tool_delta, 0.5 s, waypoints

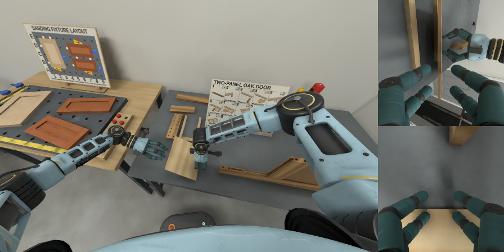R 67 636 270, 9 100 -1, -18 1 -98, 36, tips 19 -26 131, 19 26 131, -19 26 132, -19 -26 132. L -131 562 280, 87 47 -17, 46 -88 -9, 28, tips 19 22 131, 19 -22 131, -19 -22 131, -19 22 131. Base. Camera 664, 0 78 63, 100 0 0

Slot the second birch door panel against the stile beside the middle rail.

R500500505500501500501t500500500i500500500m500502500r500499500 L502497554498499500500t500500501i500500500m500500500r500501500
